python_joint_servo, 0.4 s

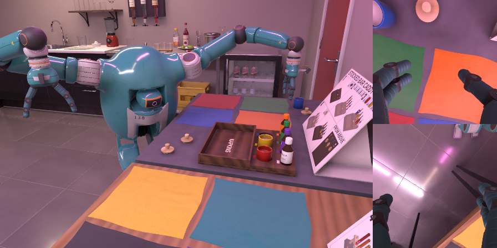R joints 127 119 -74 128 118 -102 -50, 328 -380 192, 0 0 -100, 0 100 0, 126, tips 0 -75 146, 12 74 147, -12 74 147. L joints 90 129 -80 87 -66 82 -50, 312 661 110, -2 1 -100, 87 -50 -2, 71, tips 0 45 145, 12 -44 146, -12 -43 147. Torso joints 377. Base. Camera 1298 -259 485, -86 33 -38, 37 93 -2
right.servo_j([2.209, 2.083, -1.291, 2.233, 2.058, -1.786, -0.872])
right.gripper.move(0.126)
right.move_thumb(0.000, -0.075, 0.146)
right.move_index(0.012, 0.074, 0.147)
right.move_middle(-0.012, 0.074, 0.147)
left.servo_j([1.579, 2.249, -1.405, 1.521, -1.147, 1.433, -0.874])
left.gripper.move(0.071)
left.move_thumb(0.000, 0.045, 0.145)
left.move_index(0.012, -0.044, 0.146)
left.move_middle(-0.012, -0.043, 0.147)
torso.move(0.377)
base.move(0.000, 0.000, 0.000)

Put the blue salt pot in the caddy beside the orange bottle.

right.servo_j([2.211, 2.083, -1.288, 2.232, 2.059, -1.790, -0.871])
left.servo_j([1.593, 2.215, -1.542, 1.197, -1.075, 1.435, -1.143])
left.gripper.move(0.072)
left.move_middle(-0.012, -0.044, 0.147)
torso.move(0.376)
